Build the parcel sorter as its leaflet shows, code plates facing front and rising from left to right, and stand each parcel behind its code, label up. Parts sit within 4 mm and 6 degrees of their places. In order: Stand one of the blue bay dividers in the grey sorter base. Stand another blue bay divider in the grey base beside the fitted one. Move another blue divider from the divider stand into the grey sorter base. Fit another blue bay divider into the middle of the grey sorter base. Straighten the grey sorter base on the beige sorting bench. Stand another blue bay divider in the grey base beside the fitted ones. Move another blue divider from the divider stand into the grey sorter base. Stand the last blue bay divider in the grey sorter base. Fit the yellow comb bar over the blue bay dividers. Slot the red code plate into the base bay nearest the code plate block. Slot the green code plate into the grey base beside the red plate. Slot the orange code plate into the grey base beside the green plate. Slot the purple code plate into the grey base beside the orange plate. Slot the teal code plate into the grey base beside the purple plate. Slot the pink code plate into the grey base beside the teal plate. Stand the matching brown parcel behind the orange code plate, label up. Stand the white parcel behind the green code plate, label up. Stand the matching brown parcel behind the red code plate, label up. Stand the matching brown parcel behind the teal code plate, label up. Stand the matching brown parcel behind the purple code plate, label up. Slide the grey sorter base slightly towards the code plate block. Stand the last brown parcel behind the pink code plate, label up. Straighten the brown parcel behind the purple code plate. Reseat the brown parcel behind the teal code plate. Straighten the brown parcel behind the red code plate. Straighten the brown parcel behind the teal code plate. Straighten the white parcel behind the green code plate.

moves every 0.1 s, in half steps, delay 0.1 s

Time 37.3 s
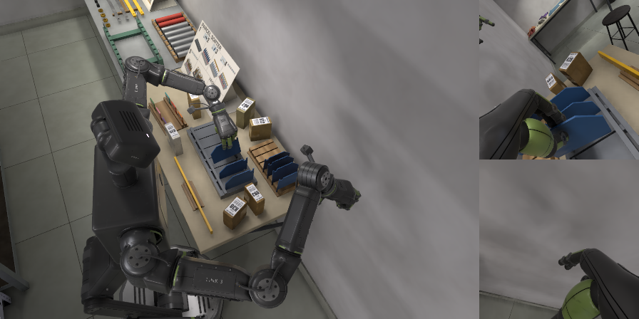C553 R575736387500600500598500521096t515488623i523606624m506606625r490540566l479539560e522722319 L490792483511599490457514589000t515460624i524447625m506446625r490458556l478458551e408724517

hold
hold
L502500493499498498500
L505504490497496497500
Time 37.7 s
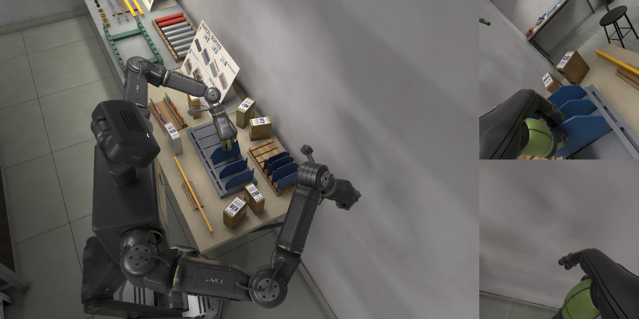C553 R575736387500600500598500521096t515488623i523606624m506606625r490540566l479539560e522722319 L491793484512599490457514589000t515460624i524447625m506446625r490458556l478458551e408724517

L503506491
L499506496
L498504499m500505497r500499500
hold
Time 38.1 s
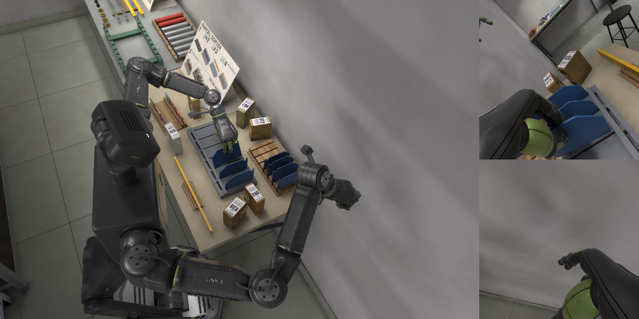C553 R575736387500600500598500521096t515488623i523606624m506606625r490540566l479539560e522722319 L491795483513599489456516588000t515460624i524447625m506446625r490458556l478458551e408725517

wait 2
L498496499
hold
L498496501
hold
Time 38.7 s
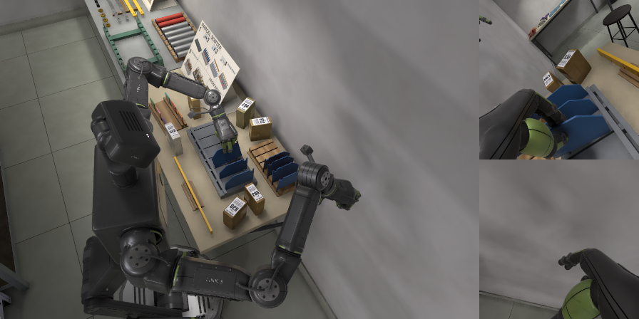C553 R575736387500600500598500521096t515488623i523606624m506606625r490540566l479539560e522722319 L491795483513599489456516588000t515461624i524447625m507447625r490457556l478458551e408725517

hold
hold
L497498497
L495502497
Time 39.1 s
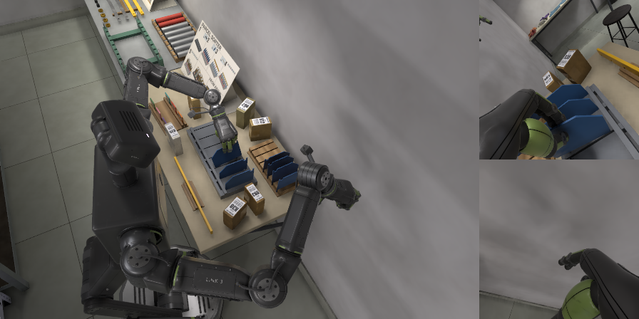C553 R575736387500600500598500521096t515488623i523606624m506606625r490540566l479539560e522722319 L491795483513599489456516588000t515461624i524447625m507447625r490457556l478458551e408725517

L495506497
L497510497t502492497i498505498m499504498
L500512494503498503500
L503514491505496509500
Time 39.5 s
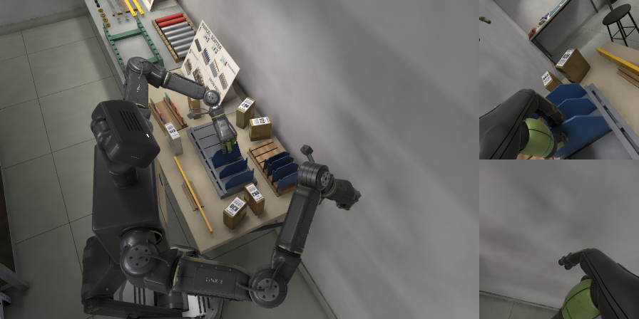C553 R575736387500600500598500521096t515488623i523606624m506606625r490540566l479539560e522722319 L491797483513599489456516588000t515461624i523447625m506447625r490457556l478458551e409725517

L508518493503498516500
L512522498499498519500
L516522504496500520500e549510504
L514522506493500519500e551508502
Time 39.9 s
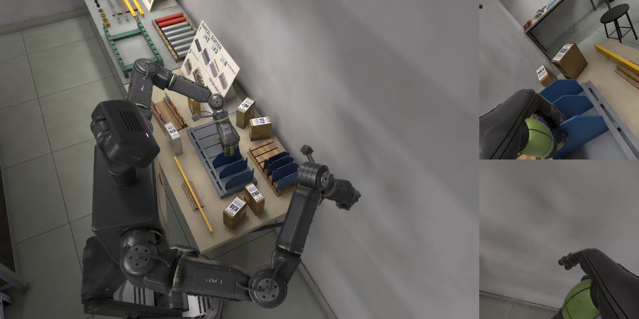C553 R575736387500600500598500521096t515488623i523606624m506606625r490540566l479539560e522722319 L493802482501599490452509587000t515461624i523447625m506447625r490457556l478458551e418728518

L509510503
L502502499
hold
hold
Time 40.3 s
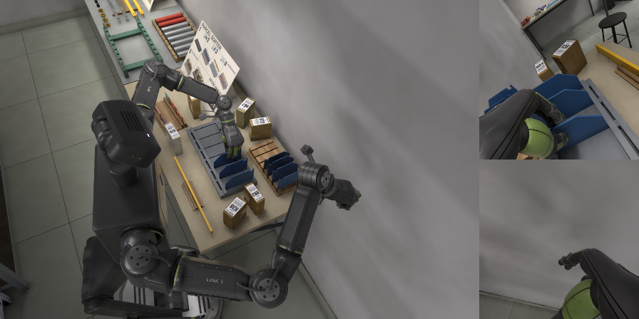C553 R575736387500600500598500521096t515488623i523606624m506606625r490540566l479539560e522722319 L494804483494599487452509587000t515461624i523447625m506447625r490457556l478458551e421728518

L499498498500500500500t501494499i500504499m500503499
L499496498t500498500i500501500m500501500
Lt500501500i500499500m500499500
L498496499t500503500i500497500m500497500
